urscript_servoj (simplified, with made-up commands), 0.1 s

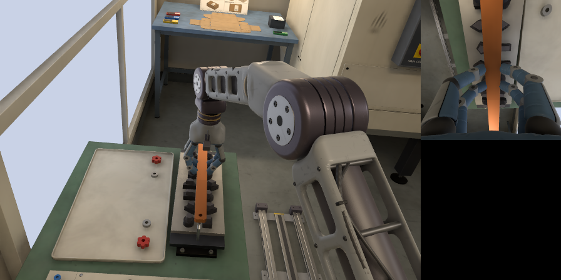R joints 71 51 63 0 67 -70, 522 -674 935, 0 1 -100, 100 -2 0, 21, tips 18 -15 146, 18 22 146, -18 23 146, -18 -15 146. Torso joints 385. Base. Camera 573 57 1518, -7 -83 -56, -100 2 10
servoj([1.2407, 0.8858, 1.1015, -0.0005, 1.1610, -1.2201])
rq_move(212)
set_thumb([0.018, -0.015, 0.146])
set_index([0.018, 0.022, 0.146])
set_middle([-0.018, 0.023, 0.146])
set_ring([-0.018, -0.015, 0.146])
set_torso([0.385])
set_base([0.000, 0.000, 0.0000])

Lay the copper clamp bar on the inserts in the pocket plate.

servoj([1.2400, 0.8867, 1.1059, 0.0027, 1.1540, -1.2208])
rq_move(243)
set_thumb([0.018, 0.014, 0.129])
set_index([0.018, -0.020, 0.123])
set_middle([-0.018, -0.020, 0.123])
set_ring([-0.018, 0.024, 0.120])
